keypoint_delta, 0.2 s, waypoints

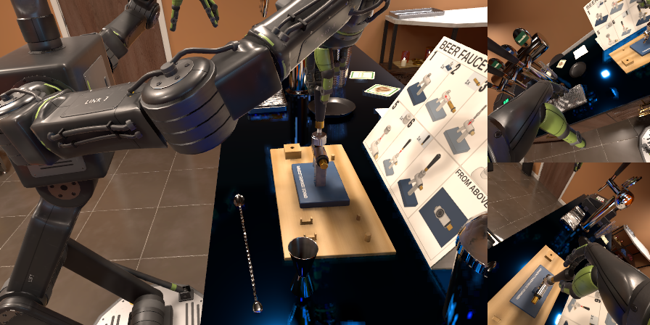R 128 235 617, -1 100 0, -13 0 99, 29, tips 15 25 124, 24 69 125, 6 69 125, -10 40 66, -21 40 59. L -152 157 1001, 0 100 0, -99 0 -14, 96, tips 15 12 123, 21 -106 124, 4 -106 125, -13 -107 122, -28 -104 102. Base. Camera 1406, -4 53 85, 100 8 0

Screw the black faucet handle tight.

R499500499498499508503500490t500505500i500496500m500496500r500500500l500500500 L499500500501500499501499499 B500500500
